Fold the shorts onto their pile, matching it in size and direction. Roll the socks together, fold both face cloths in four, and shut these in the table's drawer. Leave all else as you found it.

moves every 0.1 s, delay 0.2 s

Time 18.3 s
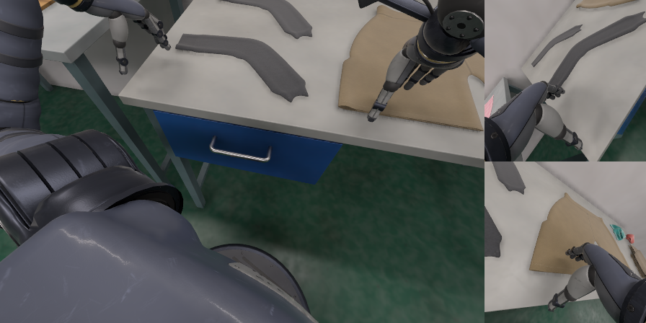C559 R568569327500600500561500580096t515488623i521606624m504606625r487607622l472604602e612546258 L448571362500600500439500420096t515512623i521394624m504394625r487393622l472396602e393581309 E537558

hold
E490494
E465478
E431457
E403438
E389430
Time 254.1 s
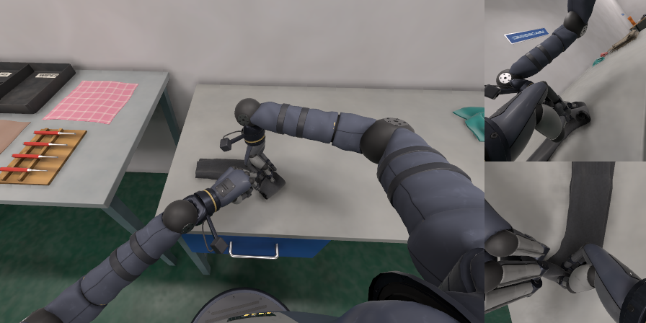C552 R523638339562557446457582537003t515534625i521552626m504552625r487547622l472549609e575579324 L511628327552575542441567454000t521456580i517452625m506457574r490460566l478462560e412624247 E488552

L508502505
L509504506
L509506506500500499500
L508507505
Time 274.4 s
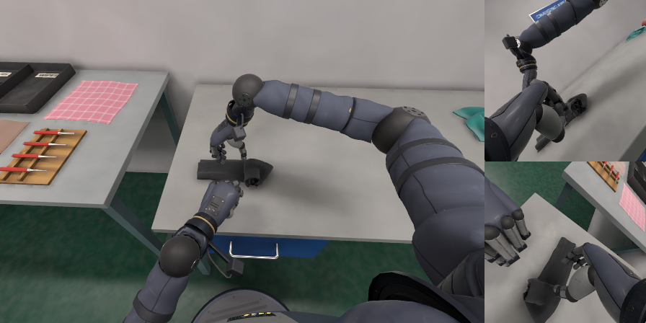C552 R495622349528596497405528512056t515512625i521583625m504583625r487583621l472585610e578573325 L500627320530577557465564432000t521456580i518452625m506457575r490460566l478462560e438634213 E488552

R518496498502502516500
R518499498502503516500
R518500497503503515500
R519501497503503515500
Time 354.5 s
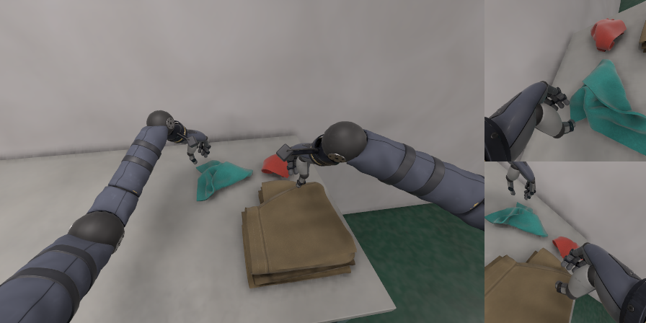C542 R539606352500600500482500598032t515523624i521570626m504571625r488570622l473572609e615574292 L463628398498600503440501420033t515477624i521430625m504429625r488428622l472427609e430598304 E500542

L501509505t500502500i500498500m500501500
hold
hold
L500500500
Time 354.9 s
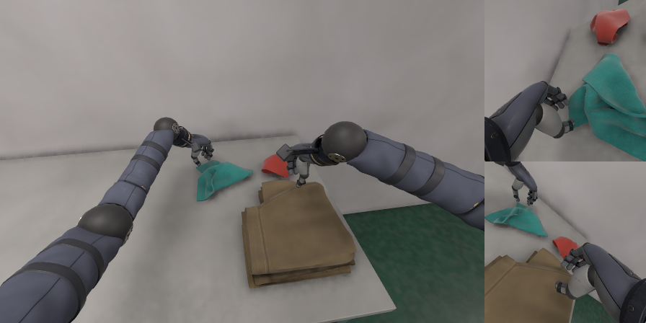C542 R539606352500600500482500598032t515523624i521570626m504571625r488570622l473572609e615574292 L464636403498600505437502422030t515475624i521430625m504430626r488429622l472427609e434595306 E500542

Lm500499500
L501501500
L501506501
L501513502
L501515502500500501500
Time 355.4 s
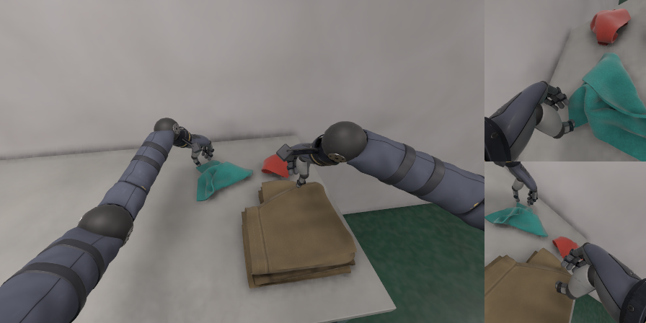C542 R539606352500600500482500598032t515523624i521570626m504571625r488570622l473572609e615574292 L464636403498600505438503422032t515477624i521430625m504429625r488429622l472427609e434596306 E500542

L501514502
L500509501
hold
hold
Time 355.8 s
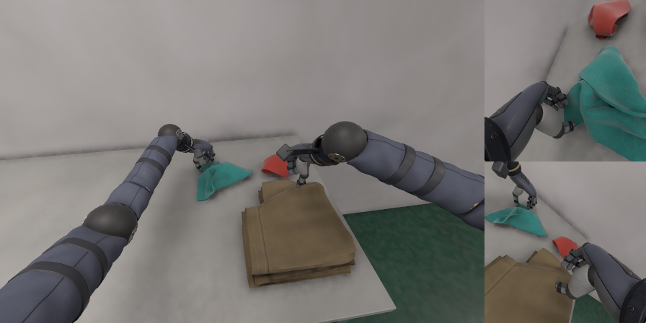C542 R539606352500600500482500598032t515523624i521570626m504571625r488570622l473572609e615574292 L464643404497600505437502422032t515477624i521430625m504429625r488429622l472427609e436595307 E500542

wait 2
L500501500
L500502500
hold
L500501500t500497500i500501500m500501500r500505500l500505500
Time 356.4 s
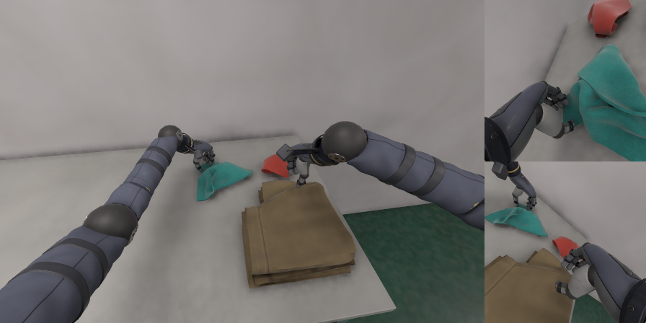C542 R539606352500600500482500598032t515523624i521570626m504571625r488570622l473572609e615574292 L464643404497600505437502422032t515477624i521430625m504429625r488429622l472427609e436596307 E500542

L500502500t501491498i500504499m500502499
Lt501486497i500507499m500504499
Lt501491498i500505499r500502500l500502500
Lt500498500i500502500r500502500l500502500
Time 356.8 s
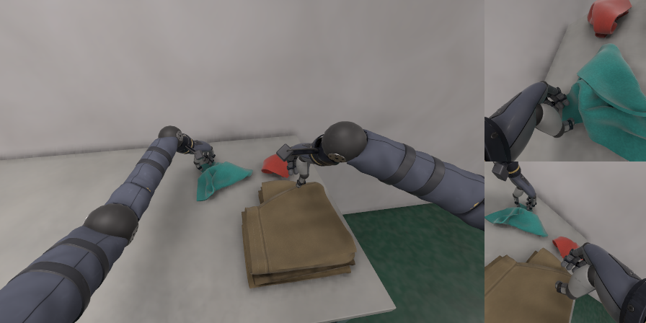C542 R539606352500600500482500598032t515523624i521570626m504571625r488570622l473572609e615574292 L464644404497600505437502422025t516471623i521432625m504431625r488434622l472431609e437596307 E500542

Lt500503501r500503500l500503500
Lt499504502
Lt499504502i500499501m500500501l500502500
Lr500501500
L500502500t500497499i500502500m500502500r500502500l501502500
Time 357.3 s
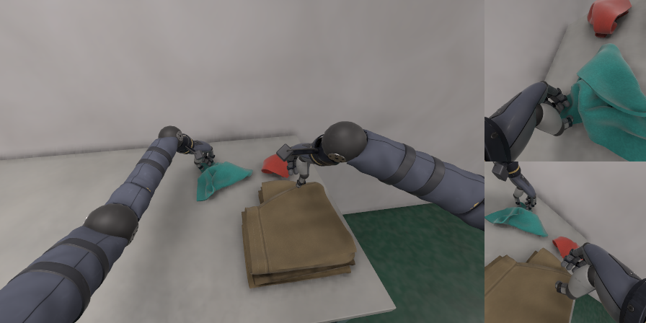C542 R539606352500600500482500598032t515523624i521570626m504571625r488570622l473572609e615574292 L464644404497600505437502422019t516468623i521435624m504433624r488437622l472434609e437596307 E500542

Lt501493498i500504499m500504499l501502500
L500502501t501493498i500504499r500502500
L500503501l500501500
L500503500i500502500m500502500l500501500
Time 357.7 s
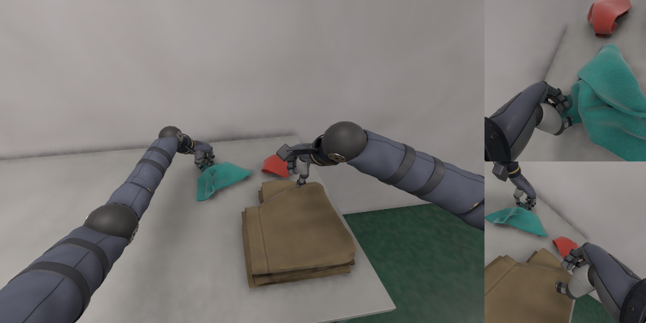C542 R539606352500600500482500598032t515523624i521570626m504571625r488570622l473572609e615574292 L465644405497600505437502422016t515467623i521436625m504435625r488439622l473437609e437596307 E500542

Lt500498500i500502500r500501500
Ll500501500
L499504499t500497500i500502500m500501500r500501500l500501500
Li500503500r500502500l500502500
Lt500497499m500502500
L499504500t500497499r500502500l500502500
L500504500t500497499i500503499m500502500
L500504501
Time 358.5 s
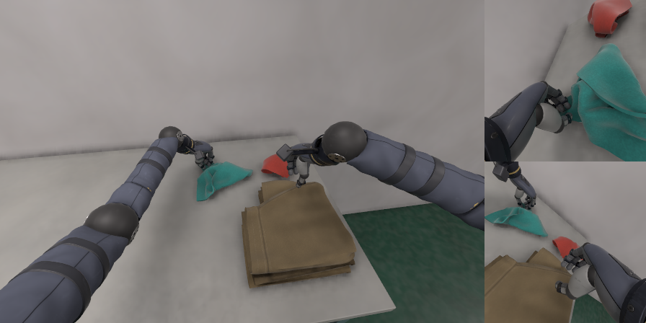C542 R539606352500600500482500598032t515523624i521570626m504571625r488570622l473572609e615574292 L465644405497600506437503422007t516462622i521440624m504439624r488442622l473440609e437595307 E500542

L500504501r500501500
Lm500501500
L500504501
Ll500501500
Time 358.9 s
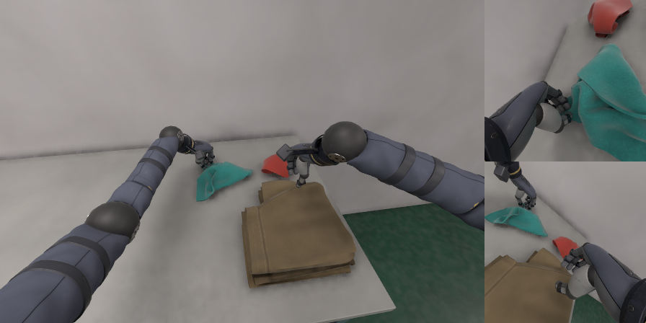C542 R539606352500600500482500598032t515523624i521570626m504571625r488570622l473572609e615574292 L465644405497600506437503422004t516460622i521441624m504440624r488443622l472441609e438595308 E500542

L500503501
hold
hold
hold
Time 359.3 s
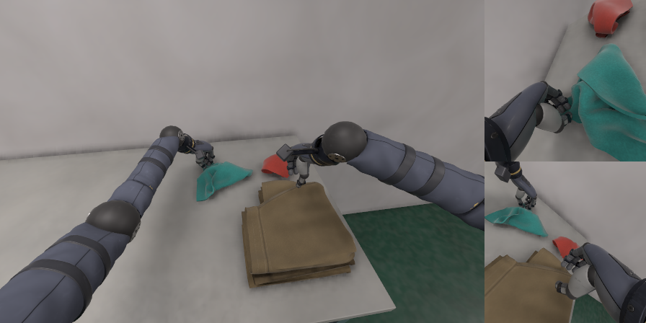C542 R539606352500600500482500598032t515523624i521570626m504571625r488570622l473572609e615574293 L465644406497600505437502422004t516461622i521442624m504441624r488443622l472442609e438594308 E500542

hold
L500504500
Lt499498500
hold
Li500501500
Lt500497499i500502500m500501500r500501500
R497501501 L498501501t500493497i500504499m500502499
R493502501500502500500 L495496501500499500500t500492497i500505499m500503499l500501500
R486504501500503500500 L490491500500497499500t500492497
R478505500500503500500 L483489499500495499500
R473504500500503500500 L478490497499493499500r500501500
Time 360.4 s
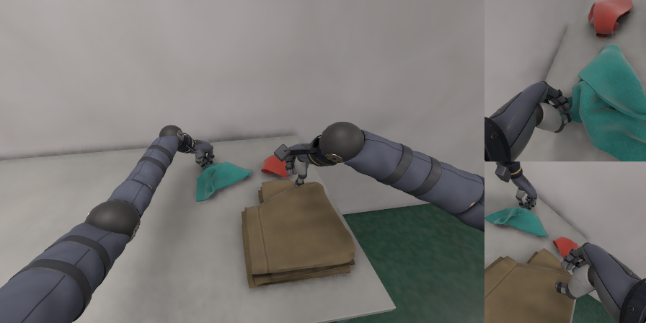C542 R537607352500600500484500599032t515523624i521570626m504571625r488570622l473572609e613575293 L464644405497600505438502422002t516459622i521442624m504442624r488444622l472442609e437594308 E500542

R472504500500504500500 L474494494499493499500t501492497i499506498
R473505500500503500500 L473496493499494499500
R474505500500503500500 L473497492499494499500
R475504500500503500500 L473497492500494499500l500501500
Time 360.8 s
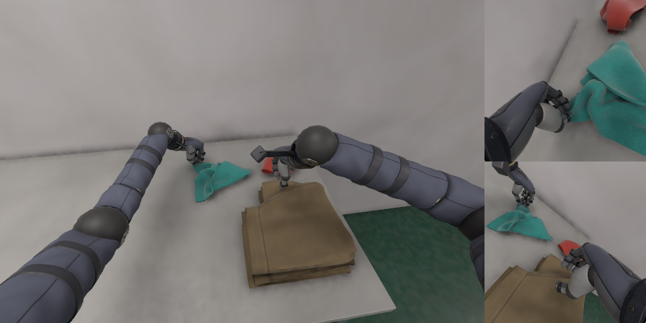C542 R527609352500600500489500599032t515523624i521570626m504571625r488570622l473572609e604577300 L455640404498600504445503416002t516459622i521442624m504443624r488445622l472443609e431597305 E500542

R475504500500503500500e477501512 L472499491500494499500
R474505501e476500512 L473499491499494499500
R474506501501502500500 L473500490499493499500
R474507500501503500500 L474500488499493499500
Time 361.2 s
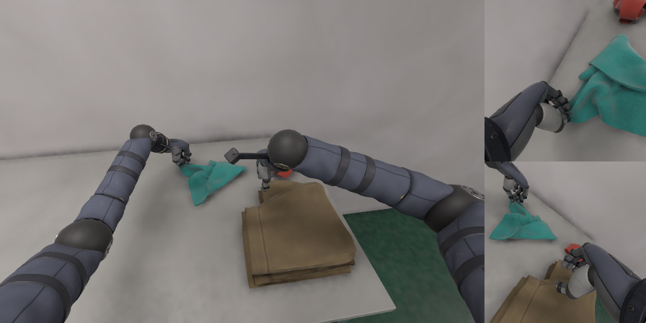C542 R517611352500600500493500600032t515523624i521570626m504571625r488570622l473572609e594579306 L445639401499600504453503412002t515459622i521442624m504443624r488445622l472443609e423601300 E500542

R474506501501503500500 L475500487500493500500
R474507500500503500500 L476500486500492500500
R475508500500503500500 L476500484500492500500
R476508501501502500500 L477500483500493500500
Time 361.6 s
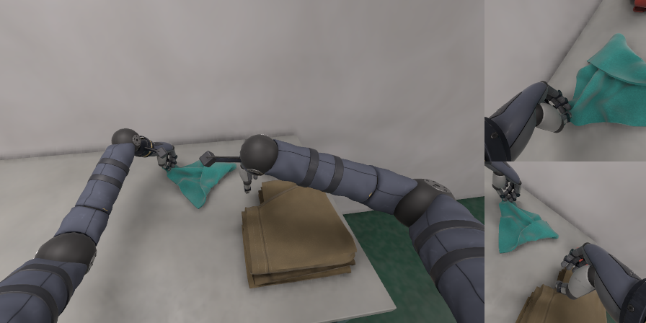C542 R504613353500600501497499600032t515523624i521570626m504571625r488570622l473572609e582581310 L431638395500600503463503407001t515459622i521442624m504443624r488445622l472444609e416605294 E500542

R476508501501502500500 L478501482499493500500
R477508501501503500500 L479501481499493499500
R478508500501503500500e478499503 L479501480500493499500
R478508501501502500500e478500502 L480501479500493500500
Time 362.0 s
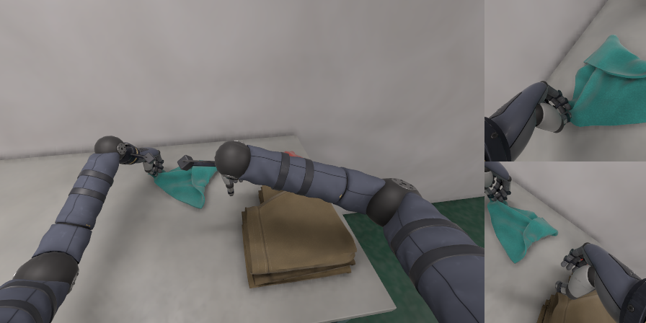C542 R494616353500600501500499600032t515523624i521570626m504571625r488570622l473572609e571583312 L423639389500600503473503404001t515459622i521443624m504443624r488445622l472444609e409609287 E500542

R478508501501502500500e478503500 L481502479499494500500
R482508500e482504499 L484502482499494500500
R487506501501502500500e486502499 L489501486500496500500
R493504501 L494500492500498500500
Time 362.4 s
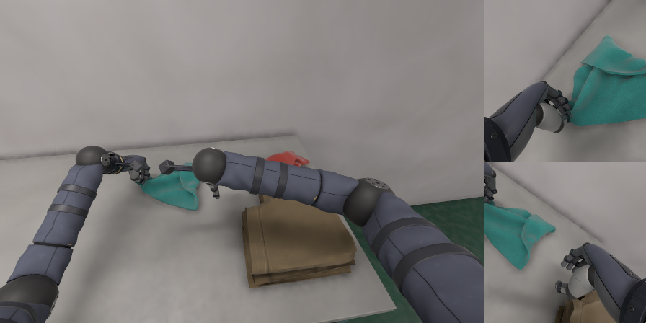C542 R484620354500600502504498600032t515523624i521570626m504571625r488570622l473572609e561584313 L413639380500600503484503401001t514459622i521443624m504443624r488445622l472444609e403612277 E500542

R497501500 L497500497
hold
hold
hold
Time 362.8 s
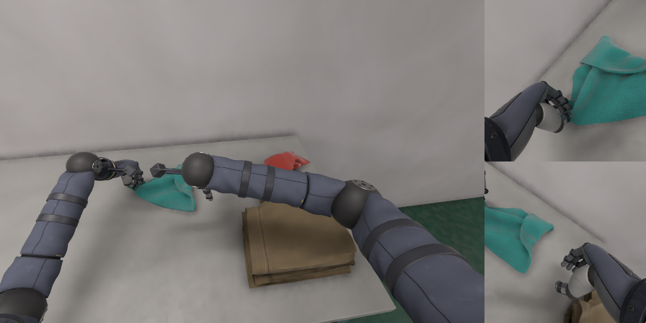C542 R479623354501600503507497600032t515523624i521570626m504571625r488570622l473572609e556584313 L409640375500600503489503401001t514459622i521443624m504443624r488445622l472444609e401614273 E500542

R495501499500498501500t500501500i500499500m500499500 L500500500500502500500
R489502498500497501500 L500500500500504500500
R483503498500495500500 L499499499500507500500
R478505498500494500500 L499499499500509500500
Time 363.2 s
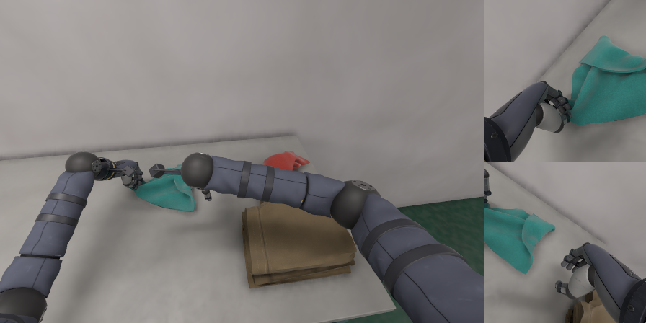C542 R478623354500600503506497600032t515523624i521570626m504571625r488570622l473572609e556584312 L409640375500600503488503401001t514459622i521443624m504443624r488445622l472444609e400613273 E500542

R477507498500493500500e485494501 L499499500500510499500
R478509498500493500500e487489503 L499499500500511499500
R479509499500494500500e486493501 L499499500500510500500
R479511499500495500500e484500497 L500500500500510500500
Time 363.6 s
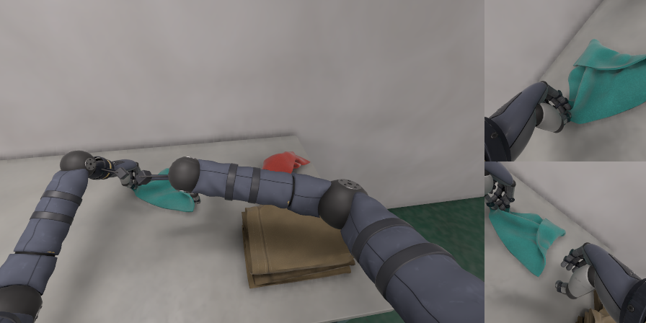C542 R468626353500600502495498600030t515524624i521569626m504570625r488570622l473572609e550584312 L408640374501600502473503404001t515459622i521443624m504443624r488445622l472444609e399612274 E500542

R479512499 L500499500500509500500
R480513499500498501500 L500499500500508500500
R482515500500498501500 L500500499500508500500
R485517502501498500500 L501500499500508500500
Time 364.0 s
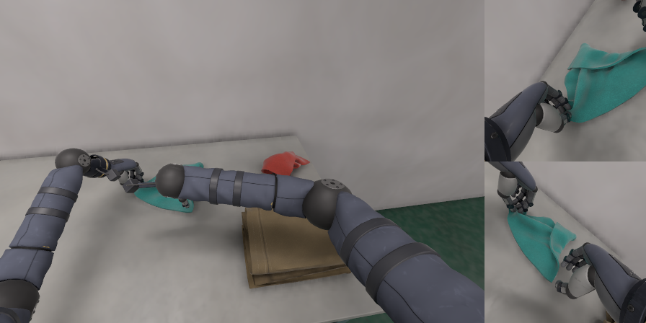C542 R459630353500600502490498599030t515524624i521569626m504570625r488570622l473572609e542583311 L408640374501600502461503408001t515459622i521442624m504443624r488445622l472444609e398610275 E500542

R489519505501498500500 L501500500500508500500t501491497
R494519507 L500499501500508500500
R499514509500499501500 L500500500500506500500
R501508508 L500500500500503500500m500502499r500501500
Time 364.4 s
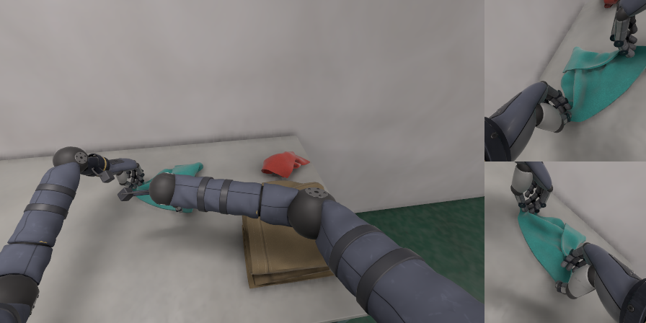C542 R453638354500600502486498599030t515524624i521569626m504570625r488570622l473572609e535586309 L408640374501600502450503414001t515459622i521442624m504443624r488445622l472444609e398608277 E500542

R502504504
hold
Rr499499500 Lm500502500
hold
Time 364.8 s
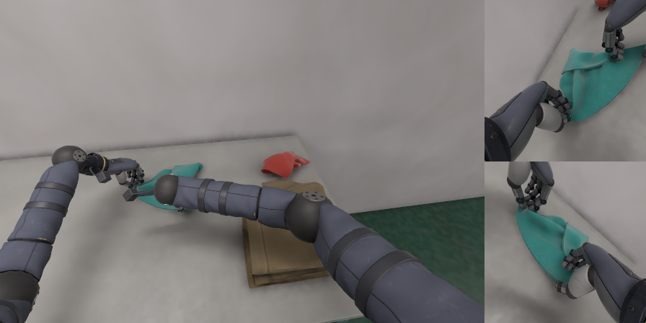C542 R452642357499600502485497599030t515524624i521569626m504570625r488570622l473572609e534587308 L408640374501600502445503417001t515459622i521442624m504443624r488446622l472444609e397607278 E500542

R501501501 Li500507498
R503502504 Lt501491497
R504502507500500499500 Lm500502499l500501500
R505502508r501500500
R505501507 Lt501490497r500501500
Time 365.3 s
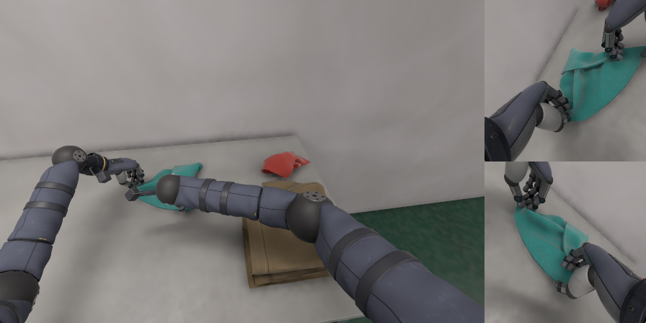C542 R453643358499600502486498599030t515524624i521569626m504570625r487569622l473572609e535587308 L408640374502600502445503417001t516459622i521442625m504443624r488446622l472444609e397607278 E500542

R504501505
Li499508498m500503499
Ll500501500
Lt501490496r500501500
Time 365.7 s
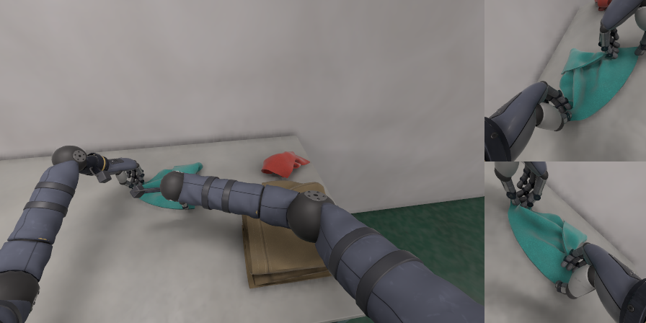C542 R455644361500600502485498599030t515524624i521569626m504570625r488570622l473572609e535587308 L408640374502600502445503417001t516458623i521442625m504443624r488447622l472445609e397607278 E500542

Lt501489496i500509497m501504499
R500502500
R500503500 Ll500501500
R500504500 Lr500501500
R500504500 Li499509497
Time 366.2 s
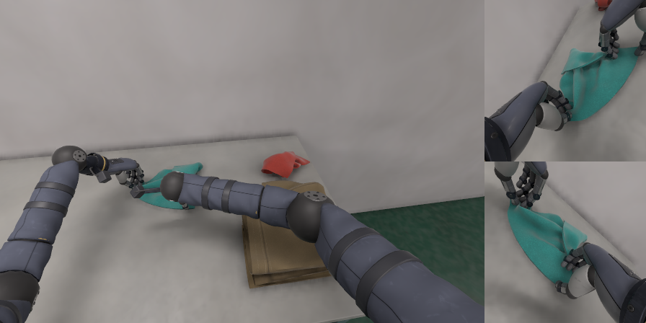C542 R455644361500600503485497599030t515524624i521569625m504569625r488570622l473572609e535587308 L408640374502600502445503417001t516459623i521442625m504444625r488448622l472446609e397607278 E500542

hold
Rm499500501
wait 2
Ri500501500
Rm500501500
hold
L500500500
Rt500504500i500496500m500496500r500495500l500496500
Rt500505500i500495500m500495500l500495500
R500504501i500495500r500494500
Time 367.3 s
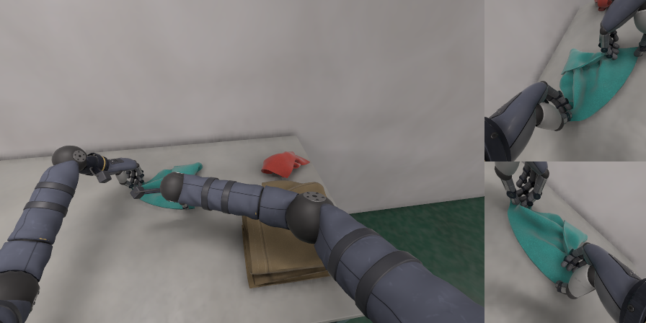C542 R455644361500600503485497599030t515524624i521569625m504569625r488570622l473572609e535588308 L408640375502600502445503417001t516459623i521442625m504444625r488449622l472447609e397607278 E500542

Rt500505500i500495500m500495500r500494500l500495500
R501503501i500495500m500495500r500494500l500495500
R501503502t501505500i500495500m500495500r500494500l500494500
Rt501506500i500494500m500495500r500494500l500494500
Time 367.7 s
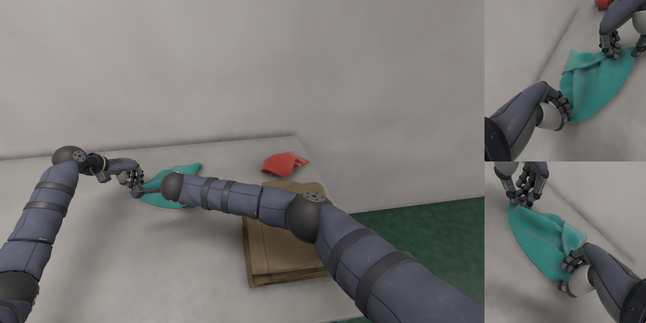C542 R454644361500600503485497599021t514528624i521564626m504564625r488563622l473567609e534588308 L408640374502600502445503417001t516459623i521442625m504444625r488449622l472447609e397607278 E500542

R501503502t501506500i500494500m500495500r500494500l500494500
Rt500507499i500494499m500495500r500494499l500494500
R500504501t500508499i500493499m500495500r500494499l500494500
Rt500507499i500494500m500495500r500494500l500494500
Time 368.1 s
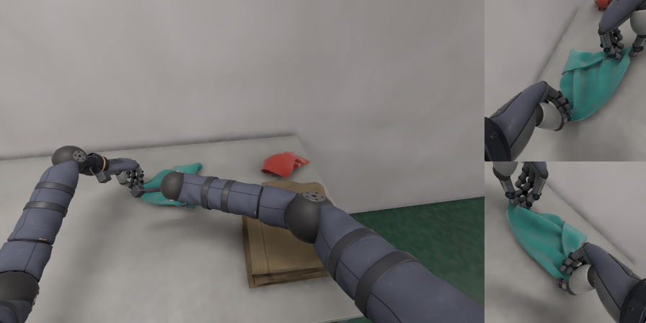C542 R455644362500600503485497599012t515531625i521558626m504558625r488556622l472559610e534587308 L408640374502600502445503417001t516459623i521442625m504444625r488449622l472447609e397607278 E500542

R501503500t501503500i500495500m500495500l500494500
Rt501502499i500494498m501499499r500497500
Rt501509498m501497499
Rt501514496i500494498m501496498
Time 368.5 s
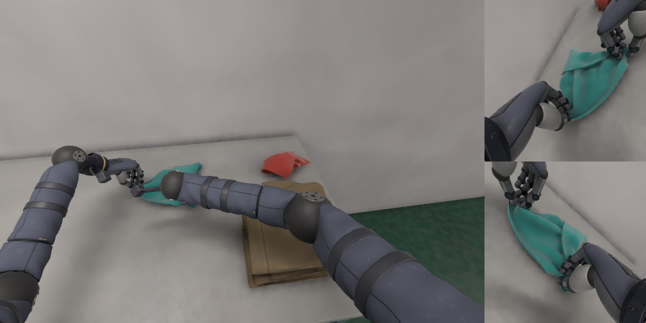C542 R454644362500600503485497599005t514534625i521552626m503555626r488549622l472551610e534587308 L408640374501600502445503417001t516459623i521442625m504444625r488449622l472447609e397607278 E500542

Rt502516496i499493498
Rm500495498
hold
hold
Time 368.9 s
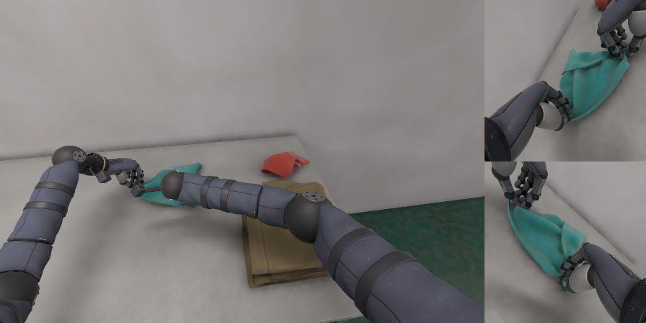C542 R454644362500600503485497599003t515535625i521551626m504555626r488547622l472549610e534587308 L408640374501600502445503417001t516459623i521442625m504444625r488449622l472447609e397607278 E500542

hold
R502497500500502500500t502520493i499491496m500494497 L500498500
R503490500500504500500t502521493m500493497 L499495500500498500500
R504480501500505500500 L499489499501496500500
R505472500501505500500 L500484498502495499500
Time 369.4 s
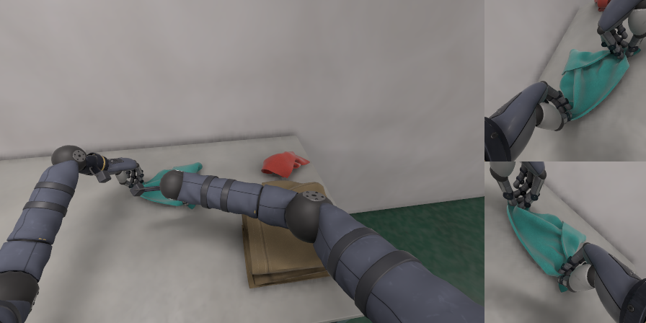C542 R455643362500600503486497599002t515536625i521551626m504554626r488547622l472549610e534587308 L408639374502600502445503417001t516459623i521442625m504444625r488449622l472447609e397607278 E500542

R505469500504502499500 L501479497503495499500t501488496
R506470502506500499500 L502476496505495499500
R507471503506499499500 L503473496507495499500
R508471503506498499500e511483509 L504470496507494498500m500504498
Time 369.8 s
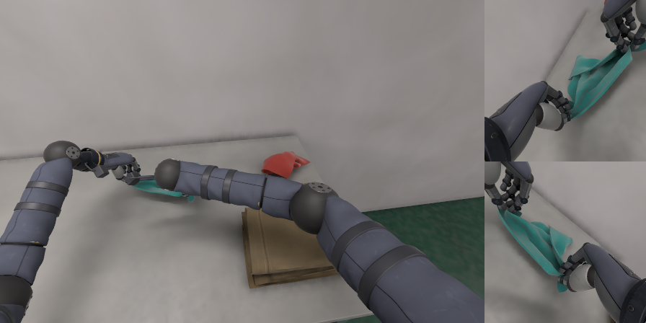C542 R457631362501600507492493599001t514537625i520552626m503554626r488547622l472549610e536583310 L408631374502600506452507413001t516459623i521442626m504444625r488449622l472447609e396607276 E500542

R508472503506498499500e512476510 L505470496506494498500
R509473503506498499500e512476509 L506470496506495499500l501501500
R510473503507498499500e512481507 L507471495506495499500i499510497
R512474502507498499500 L508472495506495499500m500505498
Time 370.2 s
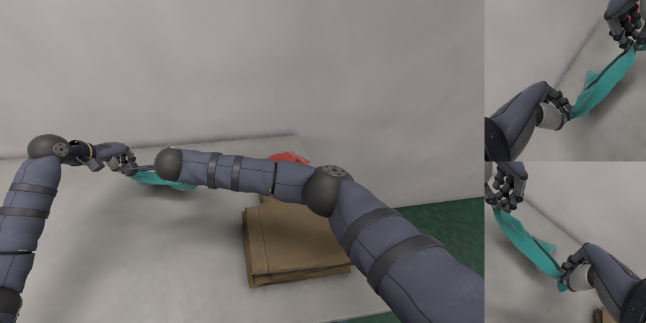C542 R460618364502599517489484598001t514537625i520552626m503554626r488547622l472549610e541576313 L410618372504598517460517410001t515458623i521442626m504444625r488449622l472447609e393608272 E500542

R515474501506498499500 L510473496506496499500
R516474501505498499500 L512473496506497499500t502488495r500501500
R518474502505498500500 L514475496506498500500i499510496
R519476501506498500500 L516476496506498500500
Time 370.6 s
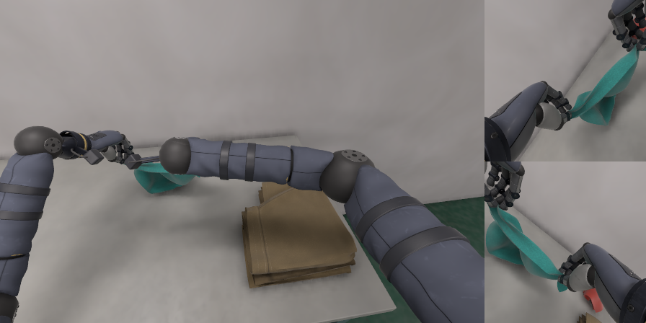C542 R466606365502596527486474596001t514537625i520553626m503554626r488547622l472549610e548569316 L414605371504596526466526409001t515459623i521442626m504444625r488449622l473448609e393608271 E500542

R521477501506498499500 L519477496505498499500
R522478501505498499500e525488501 L520478496505498499500
R522479501505497500500e526488500 L521479497506498500500
R523481501505497499500e527488499 L523480497506498500500
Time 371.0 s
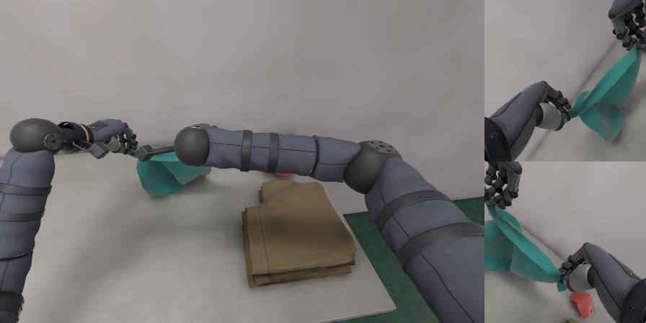C542 R475595366502594535483466592001t514538625i520553626m503554626r488547622l472549610e558564317 L422594369503594535470534411000t515458623i521442626m504444625r488450622l473448609e394608273 E500542

R524482501505498499500 L524481497505498500500
R525482500505498500500e524498497 L524482497504498500500
R525483500505498500500e526501495 L525483497505498500500e513501513
R524485500504498499500 L525485497505498500500
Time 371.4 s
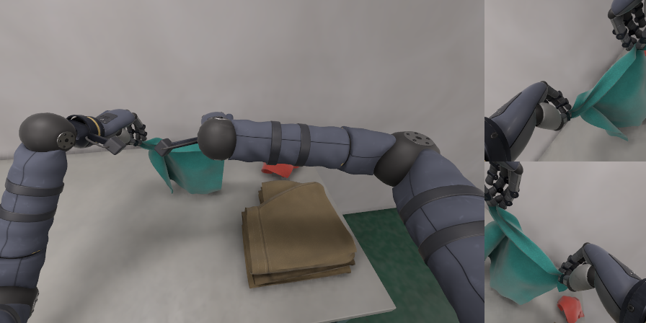C542 R483588367501591542479459589001t515538625i520553626m503554626r488547622l472549610e569559317 L431587368502591542472541413000t515458623i521442626m504444626r488450622l473448609e397609276 E500542

R520488500504499500500 L521488497504498500500
R514493499503499500500 L514493498502499500500
R506496500 L506496500
L501499500
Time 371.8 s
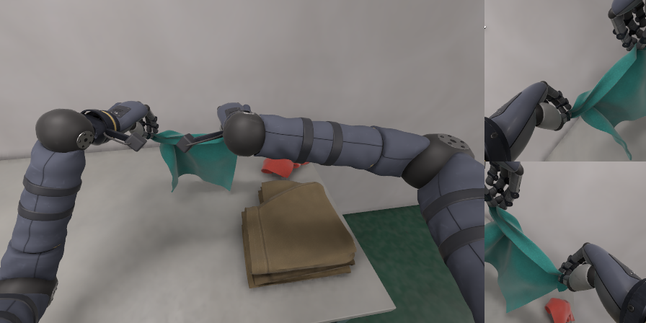C542 R494580367500587549477453585001t515538625i520553626m503554626r488547622l472549610e579559315 L442580367501587548475547415000t515458623i521442626m504444626r488450622l473448609e403609282 E500542

hold
R500500499
hold
hold
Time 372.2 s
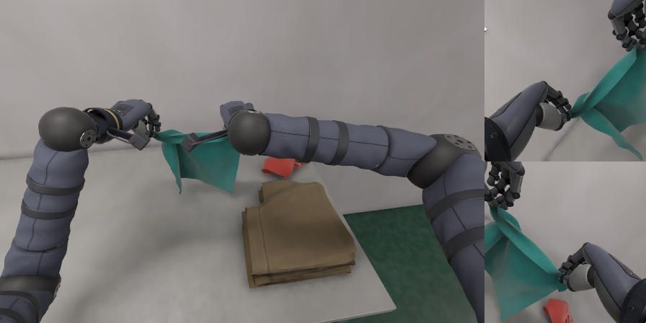C542 R495580367500587549476452585001t515538625i520553626m503554626r488547622l472549610e582559314 L443579367501587549475547415000t515458623i521442626m504444626r488450622l473448609e404609283 E500542

hold
hold
hold
hold
